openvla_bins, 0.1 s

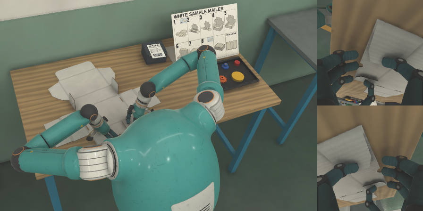R -139 106 1641, -40 75 53, 29 65 -70, 40, tips 0 -29 129, 12 28 130, -12 28 130. L -227 143 1597, 23 49 84, -76 -45 47, 40, tips 0 29 129, 12 -28 130, -12 -28 130. Base. Camera 2123, 10 -66 -75

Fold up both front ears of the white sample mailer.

131 122 123 128 128 128 81 128 128 128 128 128 128 128 128 128 126 123 120 128 128 128 82 128 128 128 128 128 128 128 128 128 128 128 128
